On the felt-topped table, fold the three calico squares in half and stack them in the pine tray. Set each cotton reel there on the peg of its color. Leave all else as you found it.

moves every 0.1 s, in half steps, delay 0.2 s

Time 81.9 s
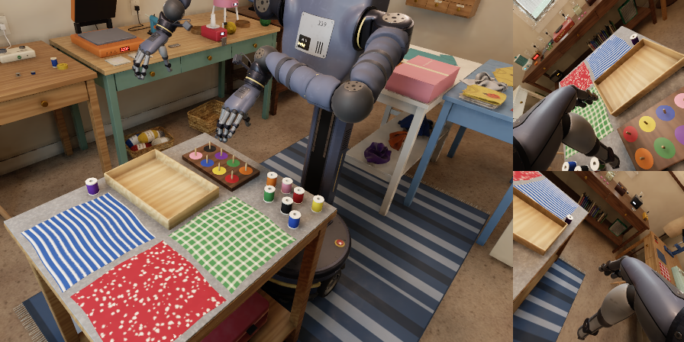C536 R416626563500600500431500427096t515488623i521606624m504606625r487607622l472604602e461538644 L491634486500600500569500573096t515512623i521394624m504394625r487393622l472396602e560587441

R503502495t500507501i500493501m500492500r500493500l500495503e504530518 L502502499t500493501i500507501m500508500r500508500l500505503
R509502488t500512501i500488501m500488500r500488500l500491505e500520508 L506502491t500489501i500512501m500512500r500512500l500509505
R516502478t500512501i500486501m500488500r500488500l501491504 L510502484t500488501i500514501m500512500r500512500l500509504
R521502468t500512500i500489500m500488500r500488500l501490504 L514502479t500488500i500511500m500512500r500512500l501510504
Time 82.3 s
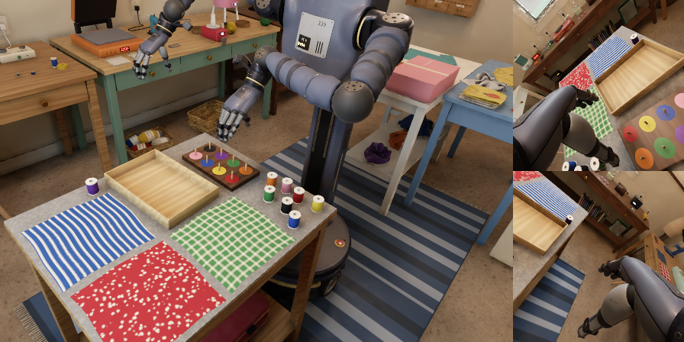C536 R417626562500600500431500427089t515495624i521598626m504599625r488600622l472600605e461546647 L491634485500600500569500573089t515505624i521402626m504401625r488401622l472400605e561587441

R527504462t500509501i500497500m500498500r500494500l500495502 L517504474500502500500t500491501i500503500m500502500r500506500l501505502
R533504453500498500500t500502500i500499500m500498500r500499500l500496502 L519504468t500498500i500501500m500502500r500502500l500504502
R537506446t500505500i500498500m500498500r500498500 L522504465502502501500t500494500i500502500m500502500r500502500
R541506439498498499500t501519499i500490500m500493500 L525504461t501481499i500510500m500507500
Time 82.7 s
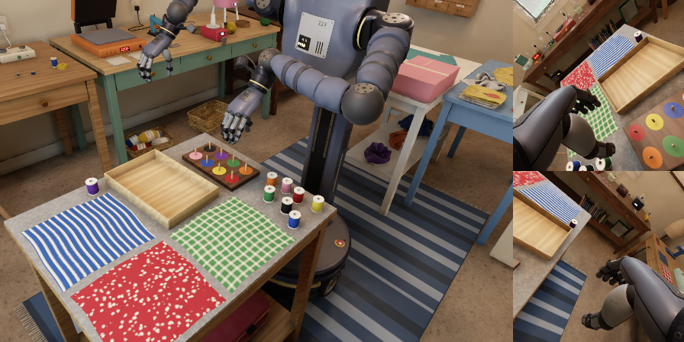C536 R421626555500600500431500427069t515506625i521589626m504591625r488589622l472591608e458551647 L494634480500600500569500572069t515494625i521411626m504409625r488411622l473409608e565587439

R545508432t500499500i500501500m500499500r500497500 L527504453501502502500t500501500i500499500m500501500
R549508426t500495500i500501500m500499500 L529506448t500505500i500499500m500501500e563482480
R552510421499498498500 L529508448502502501500
R551512419 L529508446502502501500
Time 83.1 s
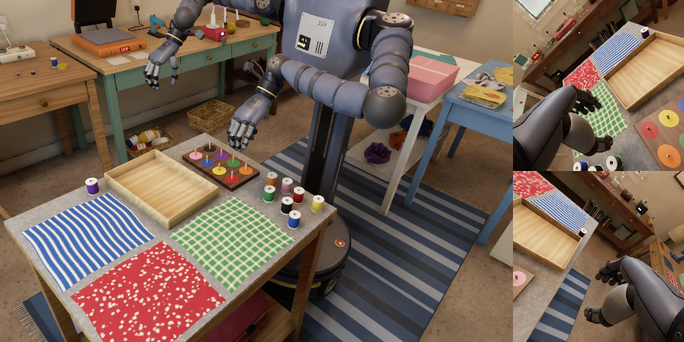C536 R430627541500600499432500427059t515513625i521586626m504587625r488587622l473589609e452571642 L500635471499600501570500571059t516487625i521414626m504413625r488412622l472410609e576586435

R552516417501498498500 L529510446502502501500
R551516419 L527510447502504501500
R549518420498498499500 L525510447
R549520420499498498500 L522510448499502502500
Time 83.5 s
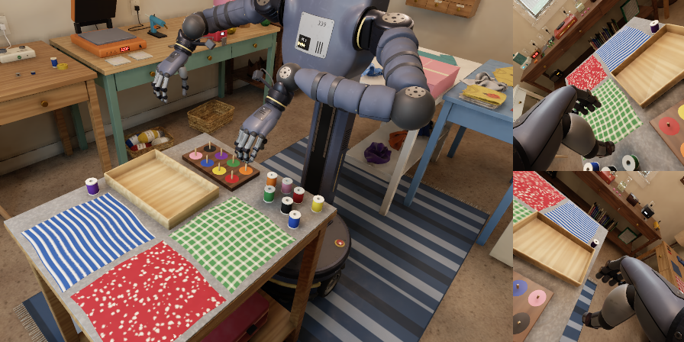C536 R441629524502600499433501426065t515507625i521587626m504587625r488587622l473589609e447599624 L505636460499600502572499570064t515493625i521413626m504413625r488412622l472411609e591584432

R546520421499498498500e501538405 L521512452501502502500e550484499
R544520423 L519514451
R544522423498496499500 L516514450502502501500
R544524423499496498500 L514516454502504501500
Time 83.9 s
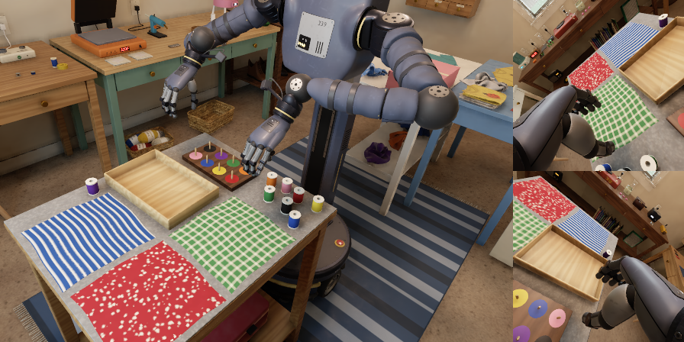C536 R452633504503600498434501425065t515507625i521587626m504587625r488587622l473589609e447613598 L511638447498600503573499568064t515493625i521413626m504413625r488412622l472411609e605582431

R539526424499498498500 L513516454501504502500
R539526426499498498500 L510518455501502502500
R538526427 L508518456502502501500
R536528427499498498500 L505520458502502501500
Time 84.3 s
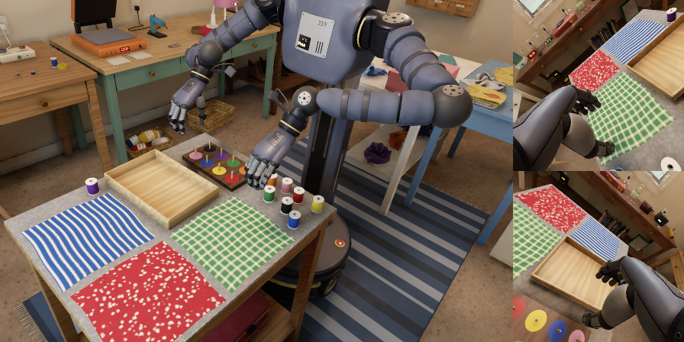C536 R461638487505600498436501423065t515507625i521587626m504587625r488587622l473589609e452619581 L513642437497600505575499567064t515493625i521413626m504413625r488412622l472411609e611582432

R534530428497498497500 L501520459501502502500
R534530428 L498520460501502502500
R533530430499498498500e525500438 L496520460502502501500
R531530430499496498500e524496440 L496522462502502501500
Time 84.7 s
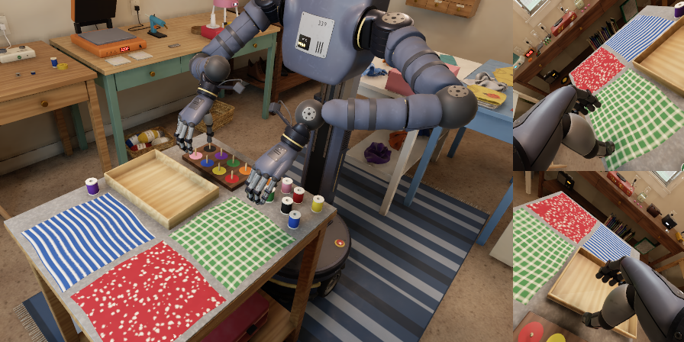C536 R468644472507600497437502423065t515507625i521587626m504587625r488587622l473589609e458622567 L513645429496600507576499565064t515493625i521413626m504413625r488412622l472411609e613582433

R528534429e527498445 L493528463501504502500
R527542433497498497500e529496448 L491536464503504503500
R525544438497498497500e523492454 L490544468
R521548444499498498500e526492459 L491548471502502501500
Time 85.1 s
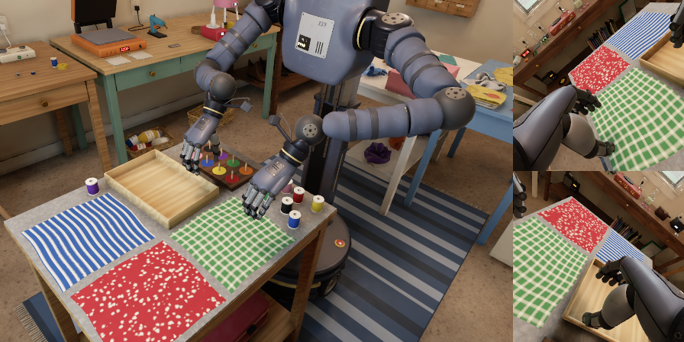C536 R474650458508600497438503421065t515507625i521587626m504587625r488587622l473589609e463622557 L512650421495600508577498564064t515493625i521413626m504413625r488412622l472411609e612583433

R517550451499498498500 L493550473502502501500
R514546456499498498500 L494548478502502501500
R512542464499498498500 L495544482
R508536469 L494536484502502501500e484502498
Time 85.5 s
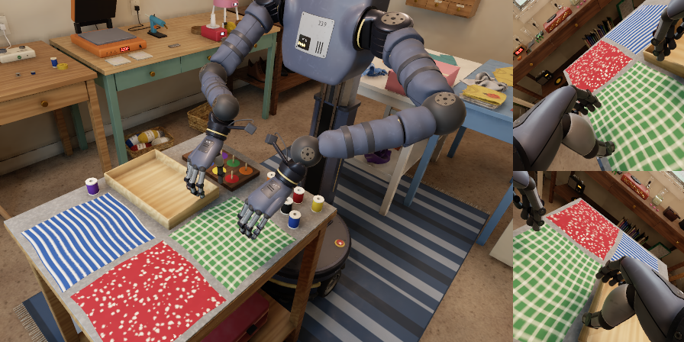C536 R478660446511599496440503420065t515507625i521587626m504587625r488587622l473589609e469621548 L510660415495599511578497562064t515493625i521413626m504413625r488413622l472411609e608586433

R507530475 L497530487
R505522481498498499500 L497522489
R504516486 L497518495
hold
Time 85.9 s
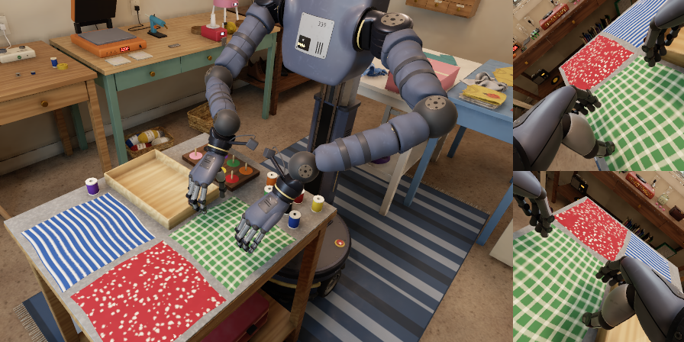C536 R480667440512599496441504420065t515507625i521587626m504587625r488587622l473589609e474622542 L509667412495599512579496561064t515493625i521413626m504413625r488413622l472411609e605589433

hold
hold
hold
hold
hold
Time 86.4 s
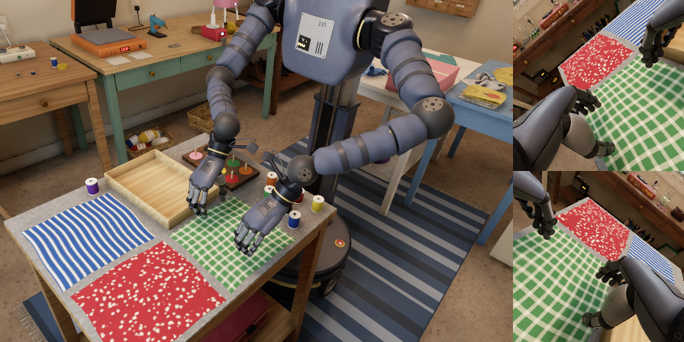C536 R480669439512599495441503419065t515507625i521587626m504587625r488587622l473589609e475621541 L509669411495599512579497561064t515493625i521413626m504413625r488413622l472411609e604590433

R500504500 L500504500
hold
hold
L500502500
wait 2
R500508500 L500508500499500502500
R500514500498500501500 L500514500
R502522501 L499522502498500501500
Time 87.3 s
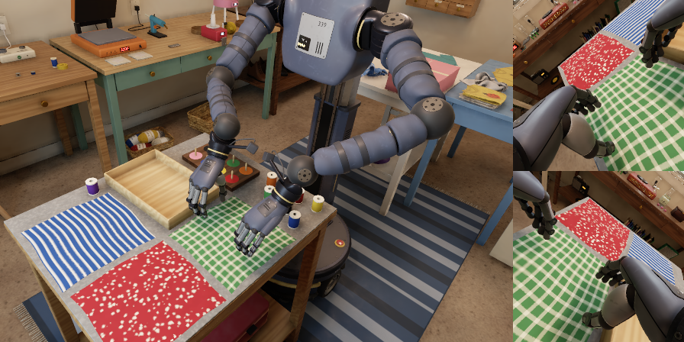C536 R480669439512599495441503419065t515507625i521587626m504587625r488587622l473589609e476622541 L509669411495599512579497561064t515493625i521413626m504413625r488413622l472411609e604590433

R501526502497500503500 L499526502497500503500
R501528502495500503500 L499528502497500503500
R499528502495500503500 L499526502497500505500
R500524500497500503500 L499524502497500503500
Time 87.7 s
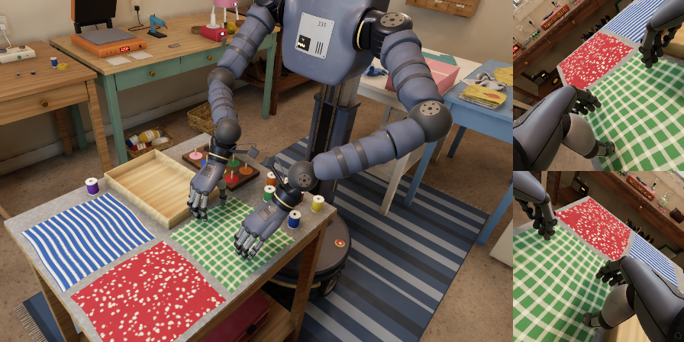C536 R481673439510599493441501419065t515507625i521587626m504587625r488587622l473589609e477623542 L509673411493599510579499561064t515493625i521413626m504413625r488413622l472411609e604592434

R500520500 L500520500497500503500
R500512500 L500512500
hold
hold
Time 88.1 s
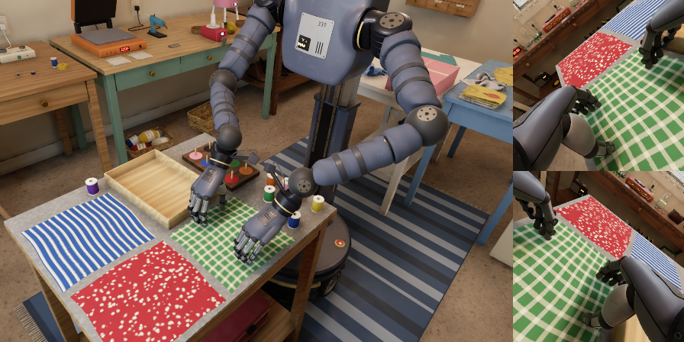C536 R480678439509599492441498419065t515507625i521587626m504587625r488587622l473589609e478625543 L509678412491599508579502561064t515493625i521413626m504413625r488413622l472411609e604596435

L500502500
hold
R500504500 L500504500
R500506500 L500508500
R500508500 L499510502
R500508500 L499510502
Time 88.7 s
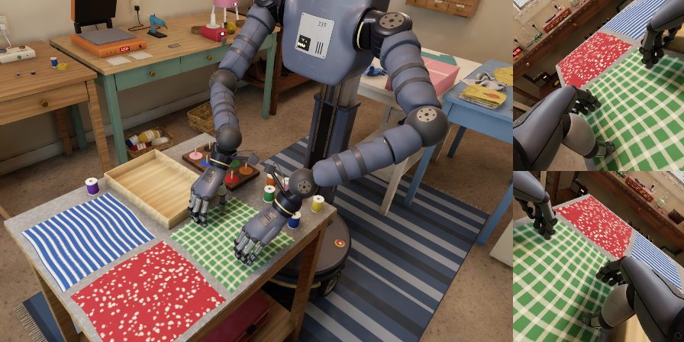C536 R480678439509599492441498419065t515507625i521587626m504587625r488587622l473589609e478625543 L509678412490599508579503561064t515493625i521413626m504413625r488413622l472411609e604596435

R500508500 L498508501
R501508498 L498508499
R501508498 L500508500
R500508500 L499510502
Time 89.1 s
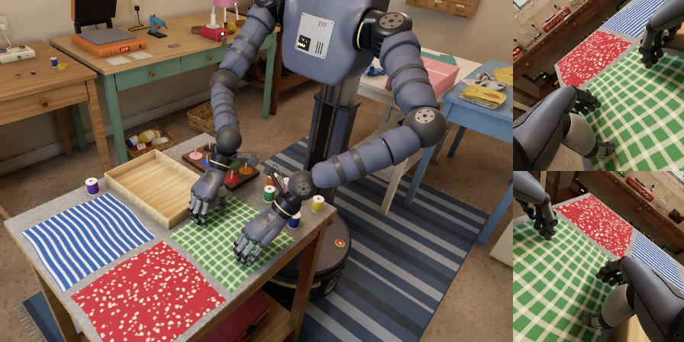C536 R481679439509599492441498419065t515507625i521587626m504587625r488587622l473589609e479625543 L509680412490599508579503561064t515493625i521413626m504413625r488413622l472411609e603597435

R502508501 L499510502
R500508500t500502500i500498500m500497500r500497500l500499500 Lt500498500i500502500m500503500r500503500l500502500
Rt500505500m500498500r500495500l500495500 Lt501491500i500504500r500506500l500506500
Rt500501500m500498500r500498500l500499500 L500510500t501479498i500510499m500506499
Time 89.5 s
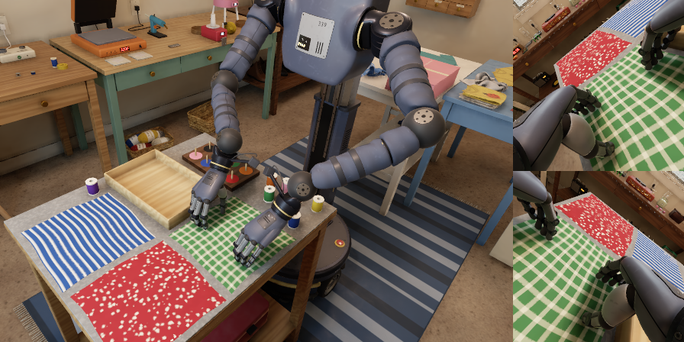C536 R481680439509599491441498419065t515507625i521587626m504587625r488587622l473589609e479625543 L508680412490599508579503561065t515493625i521413626m504413625r488413622l472411609e603597435

R500506500500502500500t500506500i500497500m500497500r500496500l499498499 Lt502470496i500514499m500508499r500504500l500503499
R500508500t500513499i500493500m500494500l499500498 Lt502475496m500508499r500505500l500504499
R501508498500500500500t501516498i500492499m500494499r500496500l499498498 Lt501489498i500508499m500508500r500509500l500509500
Rt501512498i500494499m500494499r500496500l500497499 L500510500t499501500m500509500r500511500l500511500
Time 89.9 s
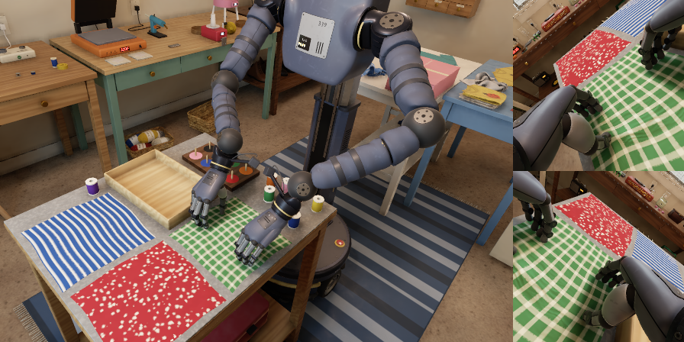C536 R481680439508599491441498419059t515511625i521583626m504586625r488582622l473583611e479626543 L509680412491599508579502561034t516472623i521426625m504420624r488419622l472417609e603597435

Ri500495499m500492499r500493500l500494500 Lt499505502i500502500r500509500l500508500
Rt499500500i500497500m500493500r500493500l500494500 L503510503t499506502i500500501r500506500l500505500
R500508500t499497501r500494500l500495500 L503512503i500499501r500504500l500503500
Rm500496501r500496500l500496500 Lt500504501m500503501r500503500l500503500
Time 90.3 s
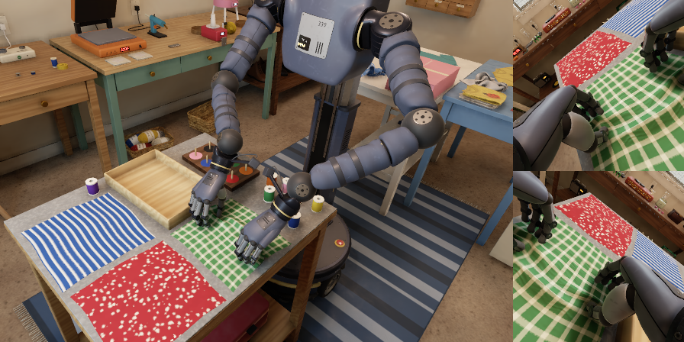C536 R481681439508599491441497419038t516524623i521575625m504580624r488576622l473577609e479626543 L508681412490599508579503561025t516469623i521431624m504427624r488430622l472429609e602598435

Lr500503500
Rt500497501 Lt500504501
Rt500496500i500502500m500499500r500502500l500502500 Lt499506501i500498500m500499501r500498500l500498500
Rt500493500i500505500m500502500r500507500l500507500 Lt499511501i500493500m500494500r500490500l500491500
Rt499491500i500507500m500504500r500510500l501508500 Lt499515501i500490500m500491500r500485500l500486500
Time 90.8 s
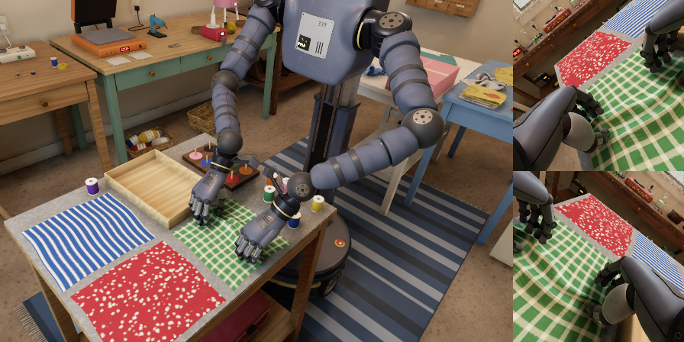C536 R481680439508599490441497419038t515522624i521574625m504577625r488571622l472573609e480626543 L508680412490599508579504561027t516472623i521430625m504429625r488435622l472432609e602598436

Rt499492501r500508500l500507500 Lt500516501i500491500m500490501l501490500
Rt499492501m500504501r500505500l500505500 Lt500517501m500492501r500493500l501493500
Rt500492501m500504501 Lt500516501m500494501l500497500
Rt500492501 Lt499515500
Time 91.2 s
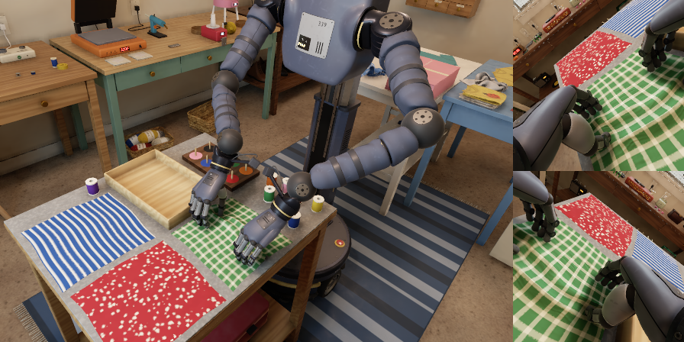C536 R481680439508599491441497419048t515517624i521581625m504580625r488581622l473582609e480626543 L508680412490599508579503561046t516481624i521419625m504420625r488419622l473418609e602598435

Rt500492501m500503501 Lt499513500
Rt499492500m500503501 Lt499511500
Rt499498500i500498501m500499501r500497500l500498500 Lt499502500i500503500m500502500r500502500l500502500
R500508500t500507499i500496500m500498500r500494500l500494500 Lt500492500i500505500r500505500l500505500
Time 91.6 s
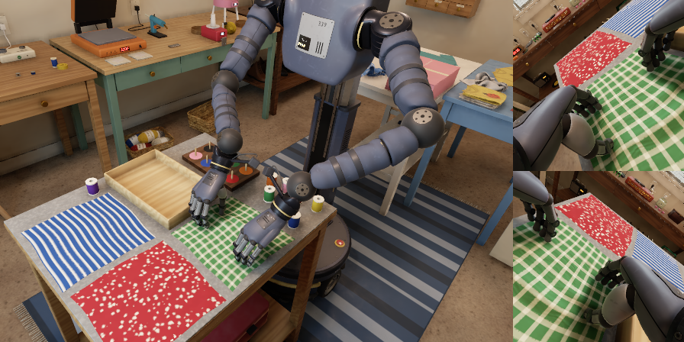C536 R481680439508599491441498419054t515512625i521581625m504581625r488582622l472584609e480625543 L508680412490599508579503561056t515489624i521419625m504417625r488418622l472417609e602598435

Rt501519497i500492499m500496499 Lt501479498i500510499m500505499
R498510499t502528494i500488498m500492498 Lt502468494i500514498m500509499r500504500l500503500
Rt501522495i500488499m500491499r500496500l500496500 L502512499t502467492i500514497m500510498r500503500l500503500
Rt500510498m500492499r500494500l500495500 Lt501480494i500511498m500510499r500507500l500507500
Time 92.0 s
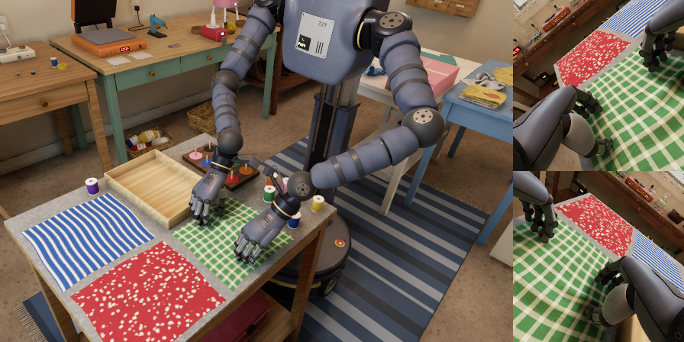C536 R481680439508599491441497419039t516524623i521575625m504580625r488576622l472578609e480626543 L508680412490599508579502561043t516482624i521427625m504420625r488423622l472421609e602598435

R500508500t500498501i500497500m500493500r500493500l500493500 L502510501t500498501i500504500m500508500r500508500l500509500
Rt499494503r500493500l500493500 Lt498527507i500486503m500496502r500498500l500497500
Rt499493503i500501501m500496501r500494500 Li500485503r500496500
R501502498500500500500t499496502r500495500l500497500 L500502500500500500500r500494499
